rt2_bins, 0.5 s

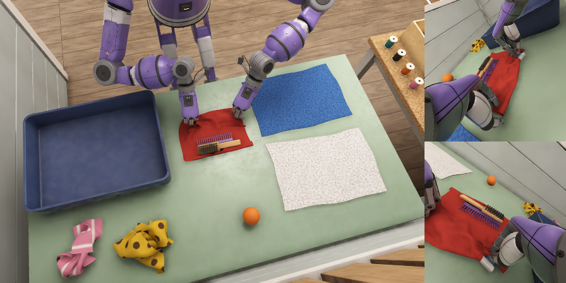R 454 -72 27, 0 0 -100, 99 -14 0, 0, tips 13 39 124, 18 50 125, 4 49 126, -12 47 121. L 455 115 15, 0 0 -100, -70 71 0, 21, tips 15 -29 125, 21 -64 125, 4 -65 125, -13 -65 122. Base. Camera 955 -135 1040, -36 10 -93, 25 97 1

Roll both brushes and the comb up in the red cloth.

0 133 134 128 128 128 128 255 128 128 128 128 128 128 128 128 128 128 128 128 128 128 128 128 128 128 198 128 128 128 128 128 128 128 128 128 128 128 128 128 128 128
